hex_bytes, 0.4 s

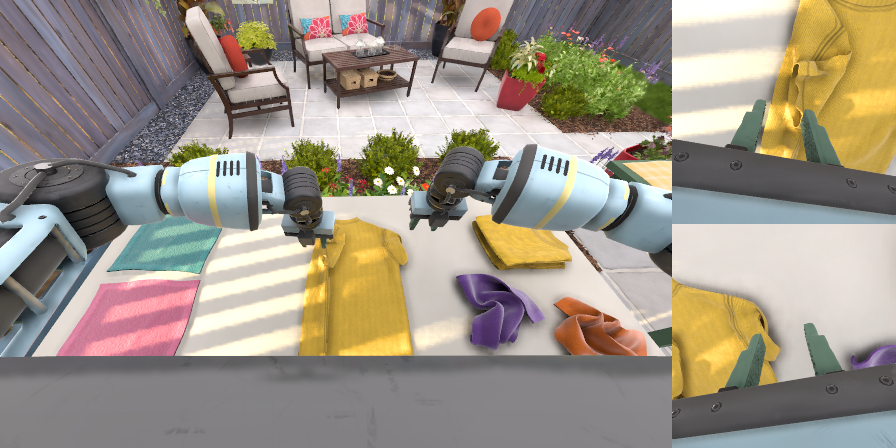R 230 473 371, 3 98 19, 100 -1 -7, 45. L -57 498 334, 3 99 13, 100 -2 -9, 41. Base. Head 0 51. Camera 1363, 0 78 62, 100 0 0

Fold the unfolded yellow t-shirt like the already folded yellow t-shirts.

7F38C77B984480080D97E97E8818D686B853810A16800800800800800
